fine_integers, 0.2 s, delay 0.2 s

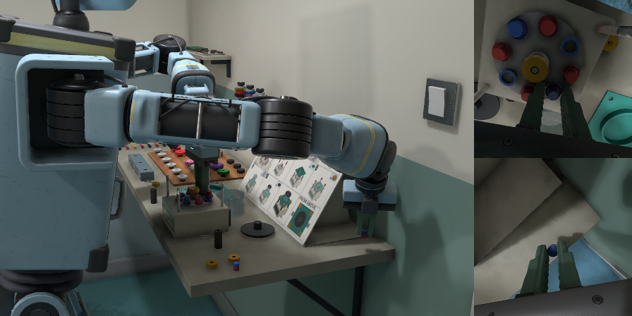R 624 -206 54, 14 25 -96, 87 -49 0, 12. L 327 96 93, 1 0 -100, -9 100 0, 21. Base. Camera -45 -1129 529, 34 90 -27, 93 -36 1
62411,-20561,5383,-25677,-15011,-3770,1249,32663,9583,9303,-1441,31330,34,2065,0,0,0

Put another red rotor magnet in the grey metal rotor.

61046,-22418,15410,-26353,-15391,-2281,962,32733,10606,13344,-627,31189,-23,2065,-19,13,-2
